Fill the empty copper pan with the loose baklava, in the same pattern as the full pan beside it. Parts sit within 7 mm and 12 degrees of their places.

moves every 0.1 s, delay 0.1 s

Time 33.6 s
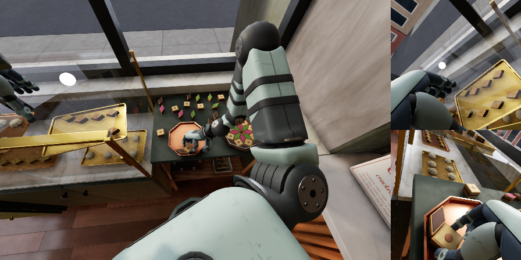C558 R492653314478592468417500556019t512518604i513561606m505537558r491534551e535546327 L411560300500600500550500414081t513510603i518411604m503411605r489410602e413513212 E470558

R500500499
Rt500499500i500501500
Rt500499500i500501500
Rt500497500i500503500
Rt500496500i500504500
Rt500497500m500500501r500500501
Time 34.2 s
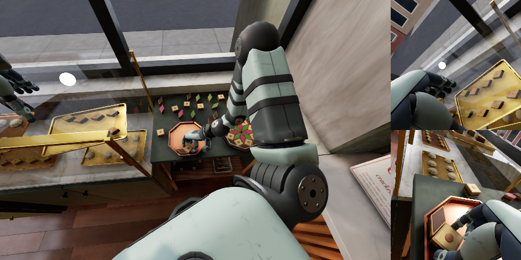C558 R492653314478592467417500556022t512516604i513563606m505537558r491534551e534546328 L411560300500600500550500414081t513510603i518411604m503411605r489410602e413513212 E470558

Rm500500503r500500503
Rr500500504
Ri500499500m500500503
hold
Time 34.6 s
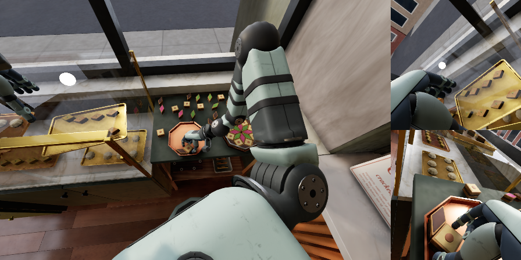C558 R492653314478592467417500556026t512513604i513566606m505536560r491534553e534546328 L411560300500600500550500414081t513510603i518411604m503411605r489410602e413513212 E470558

Rr500500501
Rm500500501
R500499499
R500493499
R502487499t500502500i500497500
R507483503
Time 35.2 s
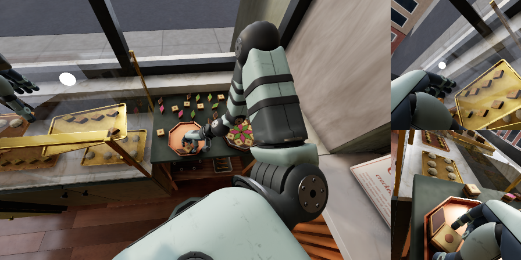C558 R492652314478592467417500556026t512513604i513565606m505536562r491534555e534545327 L411560300500600500550500414081t513510603i518411604m503411605r489410602e413513212 E470558

R515483508501499499500t501505500i501495499m500500498r500500499
R525487516503499498500t500502500i500499500m499500500r500500501
R534491521504499498500m500500501
R542495527504498497500m500500501r500500501
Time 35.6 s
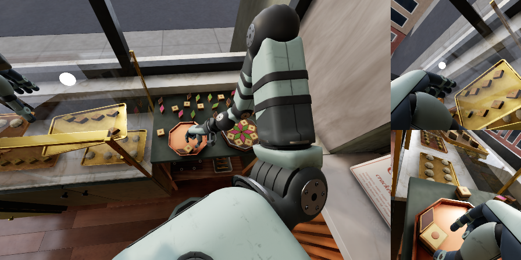C558 R498646318479593469416500555020t513516604i513561605m505536561r491534555e540537324 L411560300500600500550500414081t513510603i518411604m503411605r489410602e413513212 E470558

R546497529504498497500e521496497
R547499530504499497500
R547499530505499497500
R547499531505498496500
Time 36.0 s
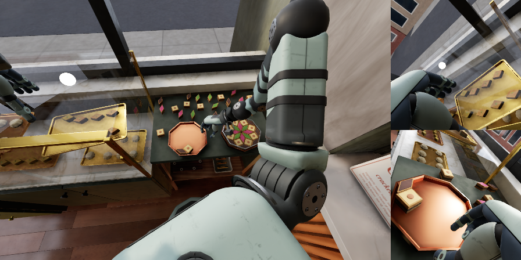C558 R516645331483595474415499553021t513516604i513563606m505536562r491534556e549535322 L411560300500600500550500414081t513510603i518411604m503411605r489410602e413513212 E470558

R547499530505498496500
R547500530505499497500
R547500530505499497500
R547499530505499497500
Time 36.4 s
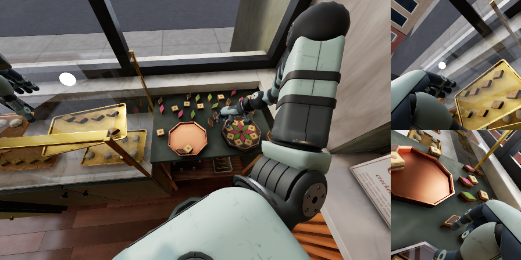C558 R536645345488598481414500551021t513516604i513563606m505536562r491534556e559537322 L411560300500600500550500414081t513510603i518411604m503411605r489410602e413513212 E470558

R546499530505499497500
R546500530505499497500
R546502530505499497500
R545504529506499497500
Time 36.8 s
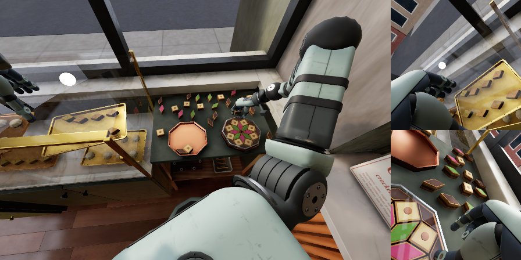C558 R555645358493599488413500549021t513516604i513563606m505536562r491534556e569543322 L411560300500600500550500414081t513510603i518411604m503411605r489410602e413513212 E470558

R541506527506499497500
R535506522505499497500
R528506517505499497500
R518505511505499497500
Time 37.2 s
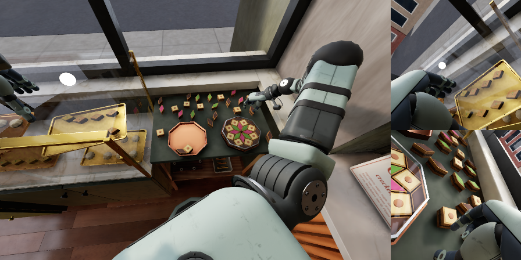C558 R573648370497600495412500547021t513516604i513563606m505536562r491534556e579553321 L411560300500600500550500414081t513510603i518411604m503411605r489410602e412513212 E470558

R510503506504499498500
R504501502
hold
hold
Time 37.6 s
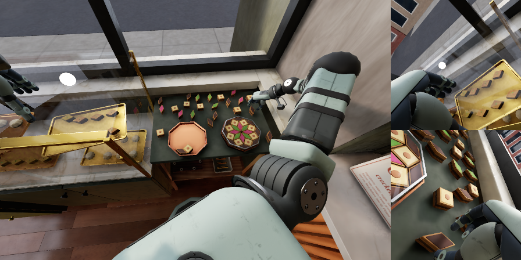C558 R578650374499600500411499546021t513516604i513563606m505536562r491534556e582558321 L411560300500600500550500414081t513510603i518411604m503411605r489410602e412513212 E470558

hold
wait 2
R498498498
hold
R499498498
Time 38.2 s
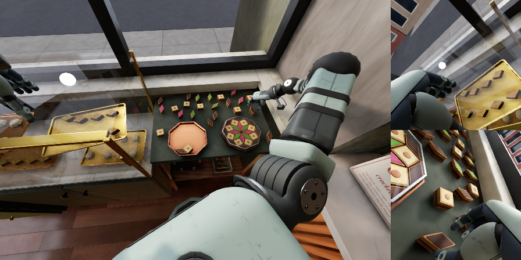C558 R578650374499600500411499546021t513516604i513563606m505536562r491534556e582558321 L411560300500600500550500414081t513510603i518411604m503411605r489410602e412513212 E470558

hold
hold
R500505498
R500511497t500502500i500497500
R500510497t500505500i500493500
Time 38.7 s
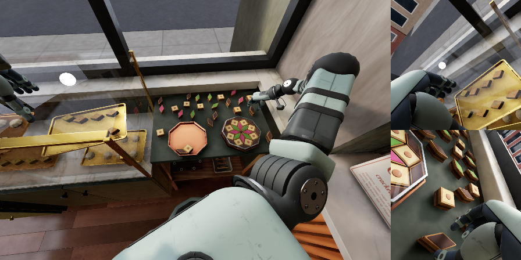C558 R578651374499600500411499546021t513516604i513563606m505536562r491534556e582558321 L411560300500600500550500414081t513510603i518411604m503411605r489410602e413513212 E470558

R499505498
R499502499t500505500i500493500
Rt500504500i500493500
Rt500504500i500493500
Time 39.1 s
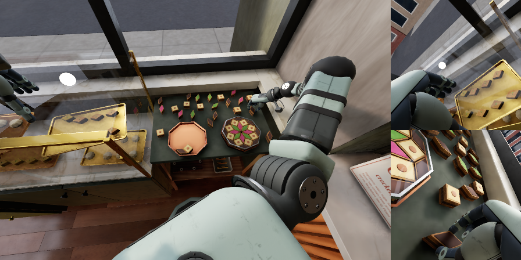C558 R578654374499600500411499546013t513521605i513556606m505536562r491534556e583560321 L411560300500600500550500414081t513510603i518411604m503411605r489410602e412513212 E470558

Rt500502500i500496499r500500499
R500498498t500504499i501495498m500500498r500500498
R500494498500500499500m500500497r500500497
R499489498
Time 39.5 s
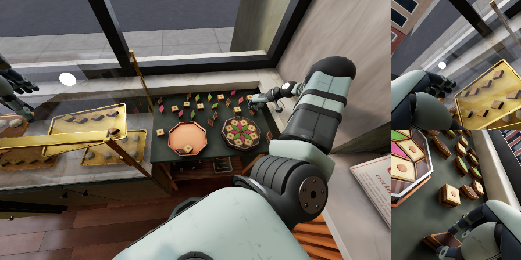C558 R578654374500600500411500546012t513521605i513553606m505537562r491534555e583560321 L411560300500600500550500414081t513510603i518411604m503411605r489410602e413513212 E470558

R497483497500498500500m500500497r500500498
R496479495500495500500
R492479493500490500500
R487482489500485500500m500500499r500501498
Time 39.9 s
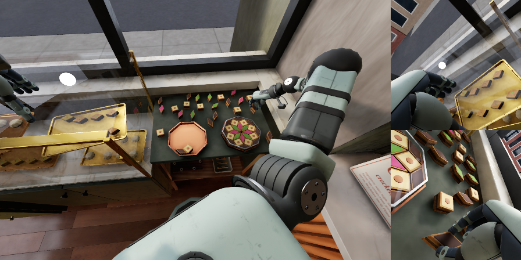C558 R577647373500600500409500542011t513521605i513553605m505537558r491534552e581556321 L411560300500600500550500414081t513510603i518411604m503411605r489410602e413513212 E470558

R481488484500482500500
R476493480500481500500
R472497478500481500500
R472498476500481500500
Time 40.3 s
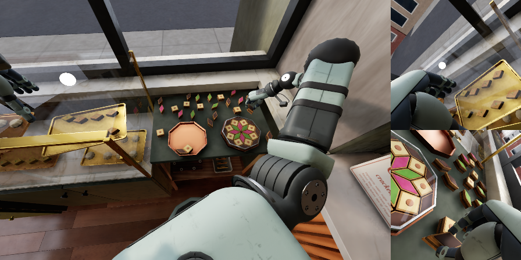C558 R569642366500600500401500517011t513521605i513553605m505537558r491535551e576551322 L411560300500600500550500414081t513510603i518411604m503411605r489410602e412513212 E470558

R472499476499481500500
R471499476500480500500
R471499476500481500500
R472499476500481500500
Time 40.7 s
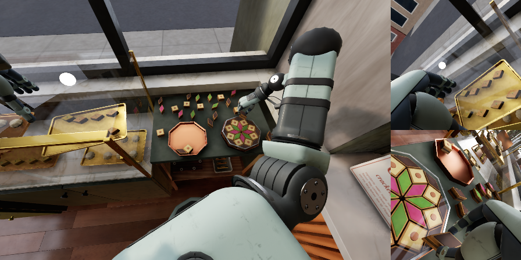C558 R557642357500600500401500489011t513521605i513553605m505537558r491535551e566547325 L411560300500600500550500414081t513510603i518411604m503411605r489410602e413513212 E470558

R472499476500481500500
R471499476500481500500
R471499476500481500500
R472499477499481499500
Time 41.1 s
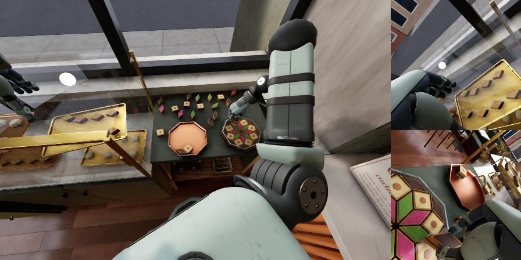C558 R545642347500600501407500462011t513521605i513553605m505537558r491535551e552545327 L411560300500600500550500414081t513510603i518411604m503411605r489410602e413513212 E470558

R472499477499481499500
R471499476500481500500
R471499476500481501500
R472499476500481500500
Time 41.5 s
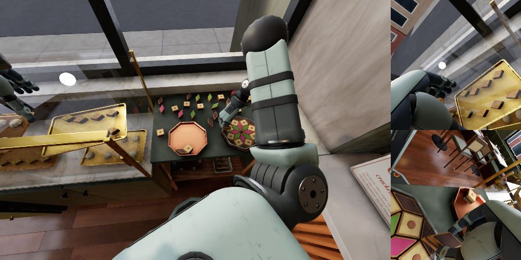C558 R534642338500600500421500438011t513521605i513553605m505537558r491535551e537543326 L411560300500600500550500414081t513510603i518411604m503411605r489410602e413513212 E470558

R472499476500481500500
R471499477500481500500
R471499477500481500500
R471499476500481500500
